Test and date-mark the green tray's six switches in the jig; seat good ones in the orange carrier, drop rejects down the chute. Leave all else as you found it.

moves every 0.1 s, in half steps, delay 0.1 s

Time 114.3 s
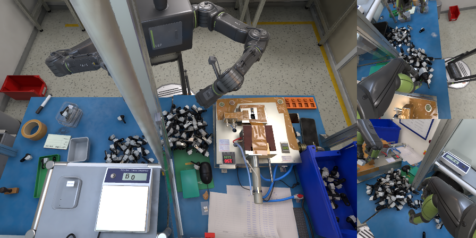C566 R459694361528595511538500407040t515509617i515585618m506544575r490540566l478540559e366674397 L526700367512590542585469542000t515462625i516444626m506456568r490459560l478460554e582666416

L496492505516466499500
L496492505514466498500e502488505
L497492505514466498500
L497494505516468499500
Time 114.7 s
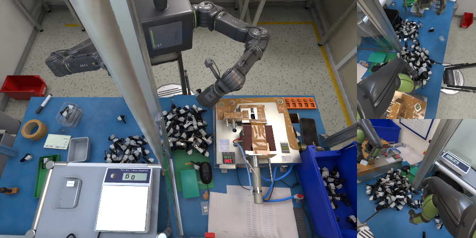C566 R459694361528595512538500407040t515509617i515585618m506544575r490540566l478540559e366674397 L524698368499583555570461560000t516461625i516444626m506456568r490458560l479460555e583664417

L497494505516468499500
L498494504516466499500
L497494505514466498500
L497496507514468498500
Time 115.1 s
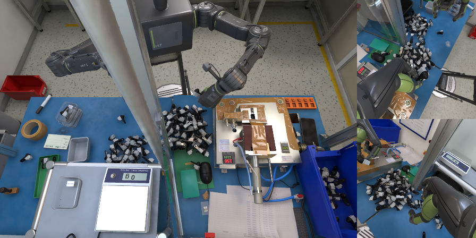C566 R459694361528595511538500407040t515509617i515585618m506544575r490540566l478540559e366674397 L523697369486577563555453569000t516461625i516444626m506456568r490458560l479460555e583664418

L498496508516468499500
L499496506516466499500e505490507
L497496505516466499500
L497494505516468499500
